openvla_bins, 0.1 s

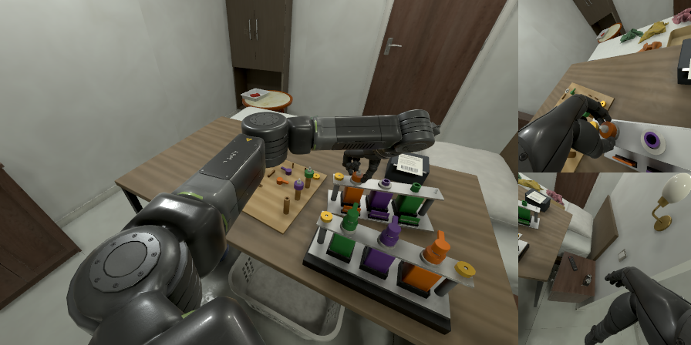R 490 244 3, 3 78 62, 81 -38 45, 96, tips 15 -12 123, 21 106 124, 4 106 125, -13 107 122, -28 104 102. L 300 5 650, 4 78 62, 36 57 -74, 27, tips 14 -25 125, 24 -66 126, 7 -68 126, -10 -40 66, -21 -39 59. Base. Head 54 37. Camera 1399, -3 -78 -62

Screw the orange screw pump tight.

129 128 128 128 128 128 255 128 128 128 128 128 128 128 128 128 128 128 128 128 128 128 129 128 128 129 156 151 32 128 125 127 127 125 127 128 126 127 128 128 128 128 128 128 128 128 128 128 128
